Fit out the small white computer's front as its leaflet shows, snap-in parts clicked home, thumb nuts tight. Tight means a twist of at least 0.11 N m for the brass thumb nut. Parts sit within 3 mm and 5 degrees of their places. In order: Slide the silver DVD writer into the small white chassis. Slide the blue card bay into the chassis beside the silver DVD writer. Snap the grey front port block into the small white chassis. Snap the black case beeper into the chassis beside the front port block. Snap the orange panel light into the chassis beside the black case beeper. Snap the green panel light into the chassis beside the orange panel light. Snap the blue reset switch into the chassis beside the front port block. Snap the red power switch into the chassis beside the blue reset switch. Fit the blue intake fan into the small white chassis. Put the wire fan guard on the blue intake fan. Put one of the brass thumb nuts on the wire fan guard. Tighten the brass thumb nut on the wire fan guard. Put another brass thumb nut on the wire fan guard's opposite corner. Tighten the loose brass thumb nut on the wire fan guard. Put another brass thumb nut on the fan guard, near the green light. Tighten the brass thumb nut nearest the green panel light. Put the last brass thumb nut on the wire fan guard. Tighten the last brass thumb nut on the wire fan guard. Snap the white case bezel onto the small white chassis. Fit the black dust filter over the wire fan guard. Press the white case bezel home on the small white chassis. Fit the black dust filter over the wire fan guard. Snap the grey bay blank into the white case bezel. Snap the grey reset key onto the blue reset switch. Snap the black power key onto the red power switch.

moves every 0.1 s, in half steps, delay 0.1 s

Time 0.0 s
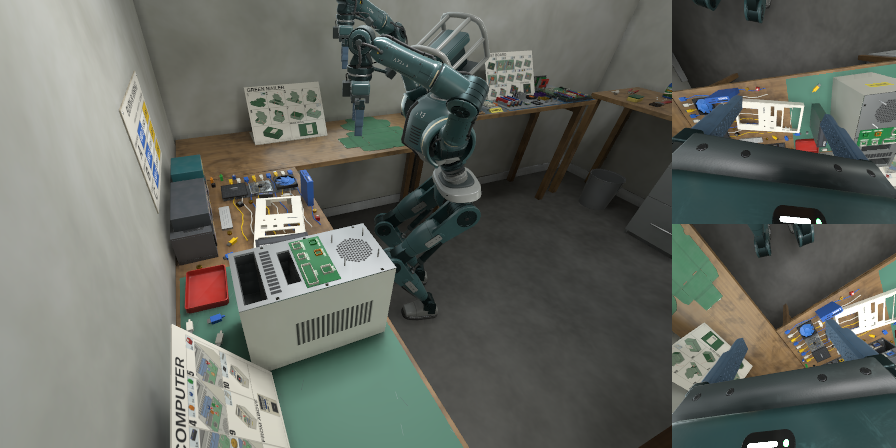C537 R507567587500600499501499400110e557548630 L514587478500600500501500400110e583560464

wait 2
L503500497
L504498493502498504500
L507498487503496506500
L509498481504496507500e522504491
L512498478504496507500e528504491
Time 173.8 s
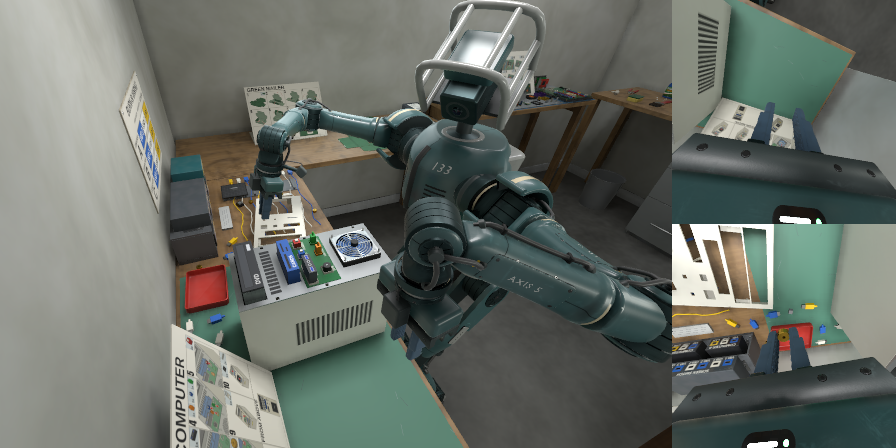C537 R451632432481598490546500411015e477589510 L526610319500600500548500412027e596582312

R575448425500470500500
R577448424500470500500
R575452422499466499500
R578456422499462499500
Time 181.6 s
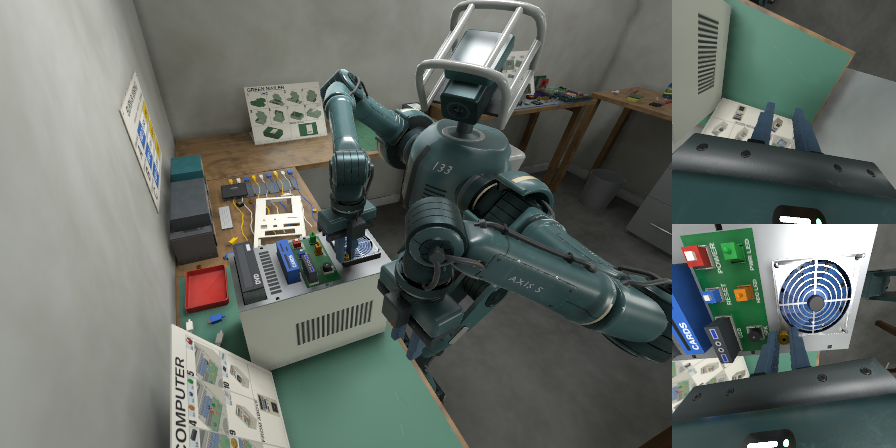C537 R505622380500600500587500549015e502556454 L526610319500600500548500412027e596582312

R500500500500500500500
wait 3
R497502500500456500510
R497502500500412500508
R497502500500390500500
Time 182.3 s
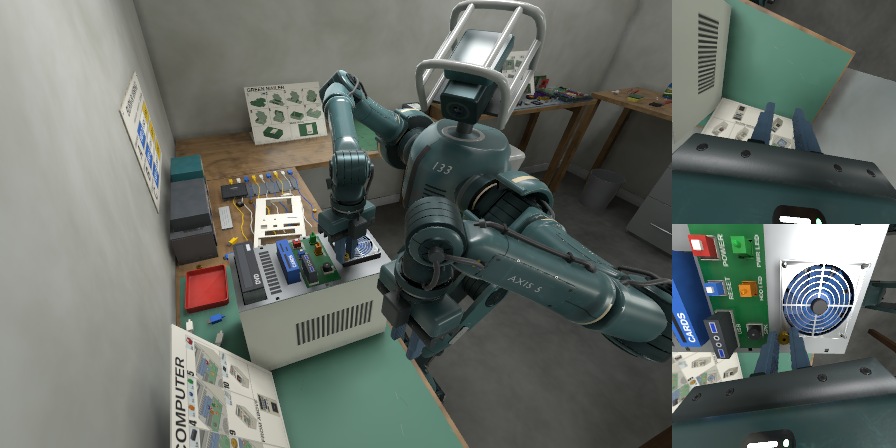C537 R504622380500600500576500565020e502557454 L526610319500600500548500412027e596582312

R499500499500388500500
R500500500500388500500
R500500500500390500500
R500500500500388500500
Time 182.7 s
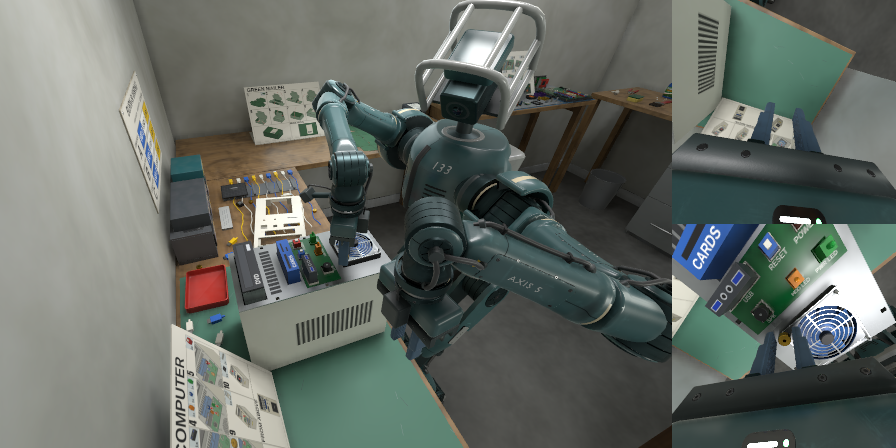C537 R504622380500600500507500600023e497562454 L526610319500600500548500412027e596582312

R500500500500388500500
R501500499500388500500
R501500499500388500500
R500500500500388500500
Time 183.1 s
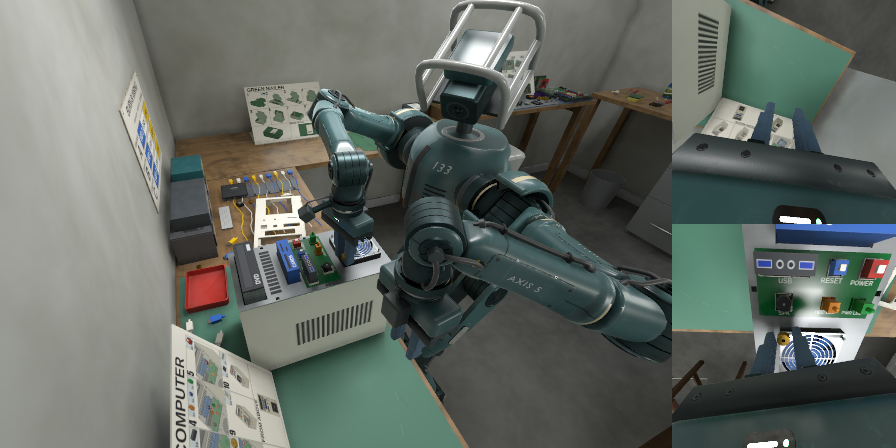C537 R504622380500600500433500574023e494567454 L526610319500600500548500412027e596582312

R500500500500390500500
R500500500500388500500
R500500500500388500500
R500500500500388500500
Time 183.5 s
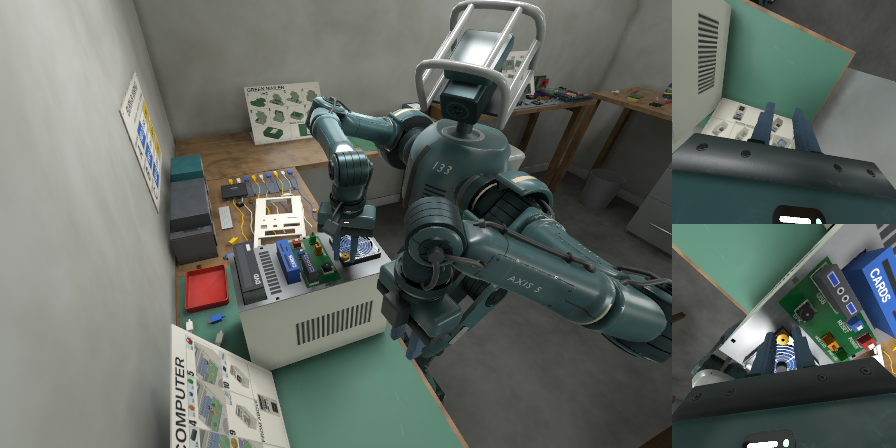C537 R504622380500600500400500504023e492571453 L526610319500600500548500412027e596582312

R500500500500388500500
R500500500500390500500
R500500500500390500500
R501500499500388500500
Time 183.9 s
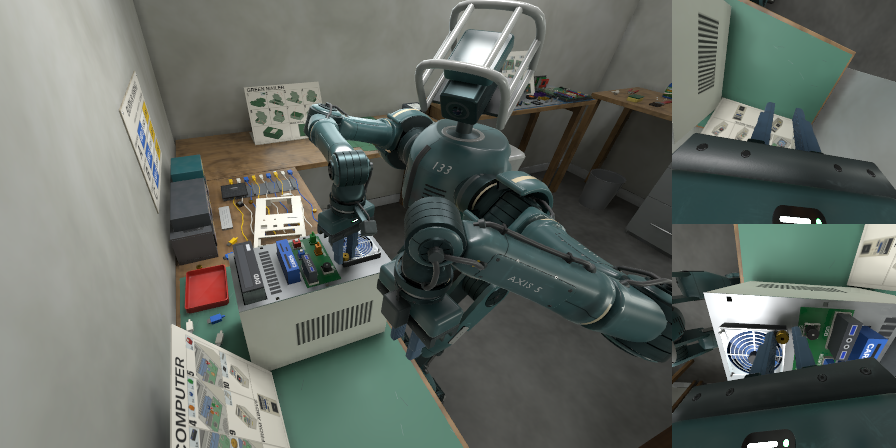C537 R504622380500600500427499431023e491575453 L526610319500600500548500412027e596582312

R500500500500388500500
R500500500500388500500
R500500500500388500500
R501500501501388501500
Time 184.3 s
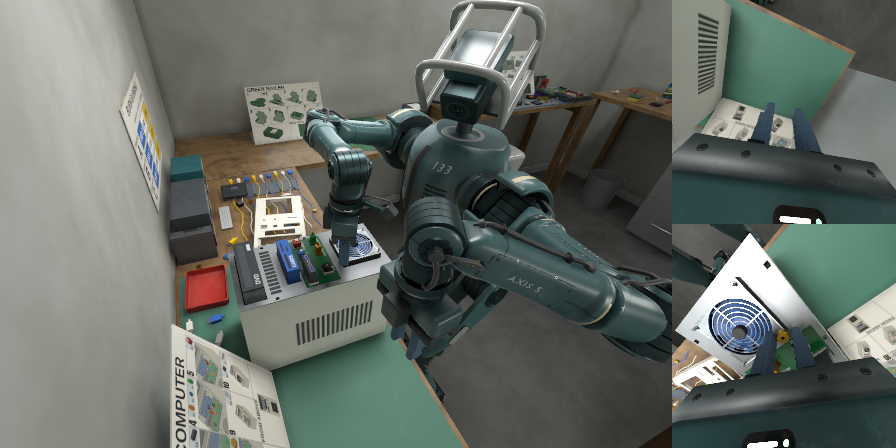C537 R504622380500600499499499400023e490578453 L526610319500600500548500412027e596582312

R500500500501390501500
R501500499500390500500
R500500500500388500500
R500500500500388500500
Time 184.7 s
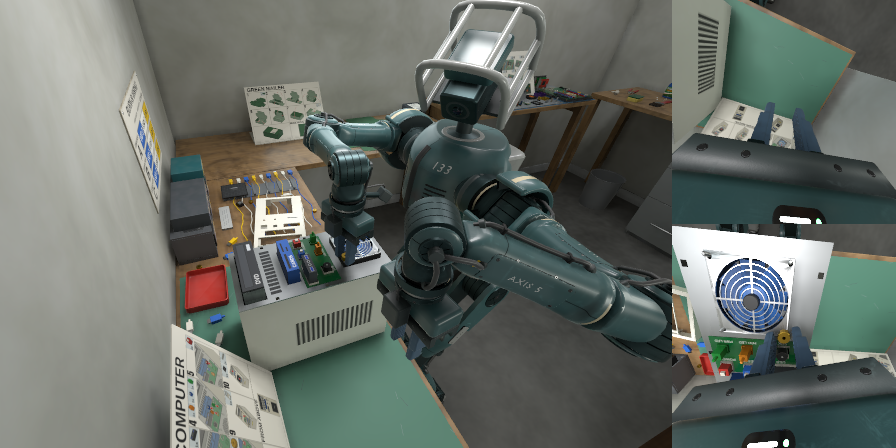C537 R504622380500600499570500429023e490581452 L526610319500600500548500412027e596582312

R500500500500402500488
R500500500500478500500
R500500500500560500500e502486504
R497500500501606501500
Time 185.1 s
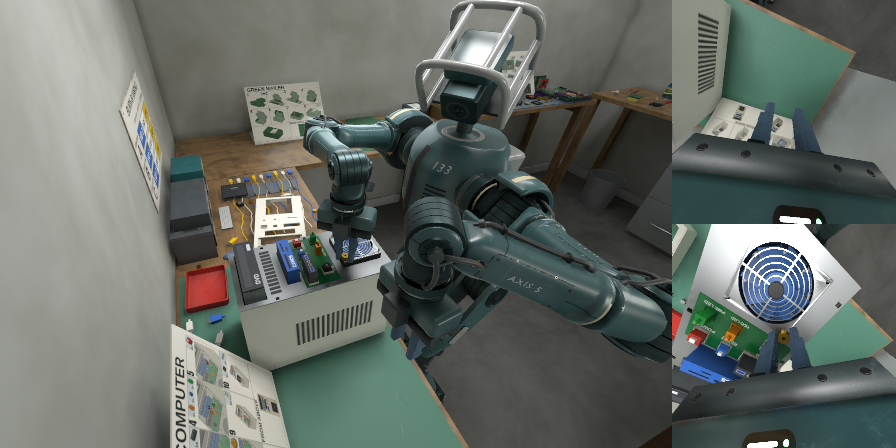C537 R504622380500600499592500461016e489583452 L526610319500600500548500412027e596582312

R497500500500616500500
R499500501500618500494
R500500500500618500500
R500500500500616500500
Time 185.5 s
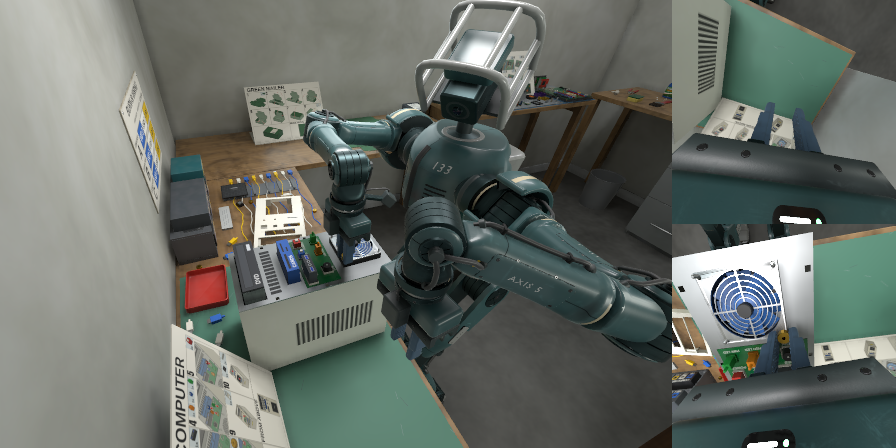C537 R504622380500600500534500406015e490579452 L526610319500600500548500412027e596582312

R499502499500614500500
R499502499500614500500
R499502499500616500500
R499502499500616500500
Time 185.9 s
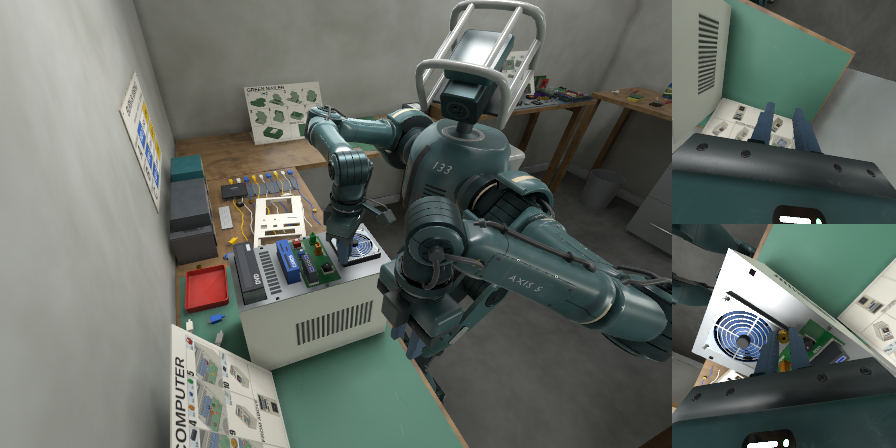C537 R504622380500600500455500411015e491577453 L526610319500600500548500412027e596582312

R499502499500616500500
R499502499499616501500
R499502499499616501500
R497502497500616500500
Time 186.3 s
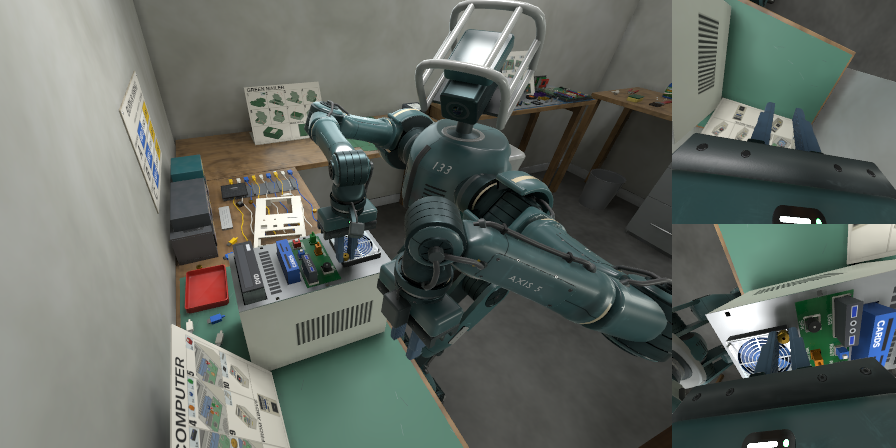C537 R504622380500600500404500473015e491574453 L526610319500600500548500412027e596582312

R497502497500616500500e510476504
R496502499499616501500
R496502499499616501500
R496502499500616500500
